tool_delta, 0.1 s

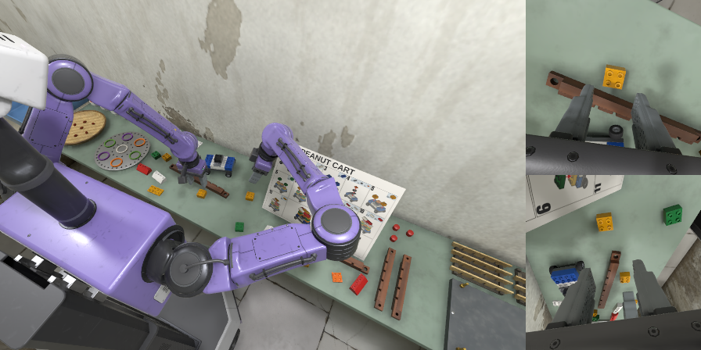R -31 709 550, -35 93 7, -16 1 -99, 46. L -259 801 581, 0 100 0, -96 0 29, 46. Base. Camera 896, 0 79 61, 100 0 0

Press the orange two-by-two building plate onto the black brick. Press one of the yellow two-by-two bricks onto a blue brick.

R560550478498503499500 L500500500 B500500500
